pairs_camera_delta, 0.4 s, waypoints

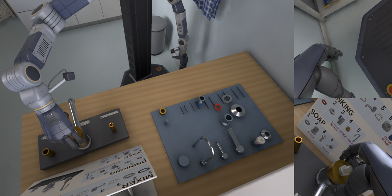R -252 122 580, 0 50 87, 56 72 -41, 59, tips 15 10 125, 24 84 126, 6 84 126, -10 40 66, -22 39 60. L 251 -291 1404, -28 9 96, -51 -86 -6, 96, tips 15 12 123, 21 -106 124, 4 -106 125, -13 -107 122, -28 -104 102. Base. Camera 1505, 0 -50 -86

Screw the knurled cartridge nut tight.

R: position x=+0 y=+0 z=-1 rotation rx=+0.0 ry=-20.7 rz=-35.8 grip=+1 thumb thumb_x=+0 thumb_y=-1 thumb_z=+0 index index_x=+0 index_y=-1 index_z=+0 middle middle_x=+0 middle_y=+0 middle_z=+0 ring ring_x=+0 ring_y=+0 ring_z=-1 little little_x=+0 little_y=+0 little_z=+0 | L: position x=+0 y=+0 z=+0 rotation rx=-0.2 ry=+0.0 rz=+0.0 | base forward=+0 left=+0 turn_left=+0.0
